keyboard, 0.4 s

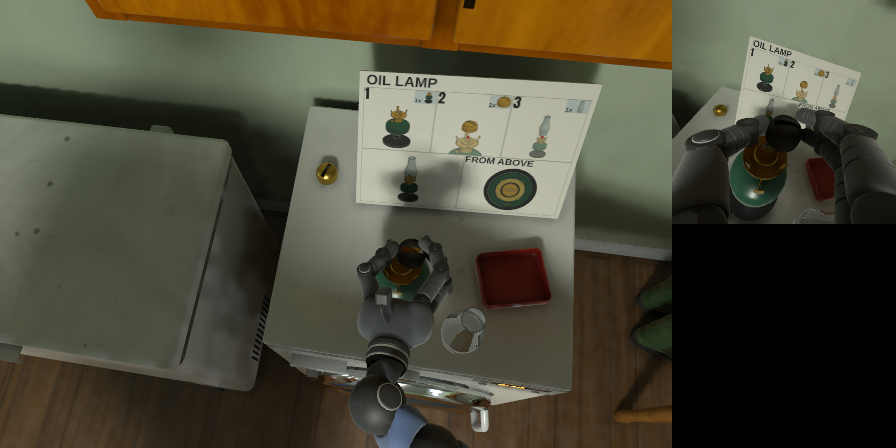R 65 872 269, 22 36 91, 96 -23 -15, 37, tips 0 -31 176, 15 25 177, -15 33 179. Camera 1113, -6 94 34, 100 6 0

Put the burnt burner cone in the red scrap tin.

> d70 f15 w6 k6 q11 j1 x17 thumb 0 3 -1 index 0 -2 -1 middle 0 -2 -1
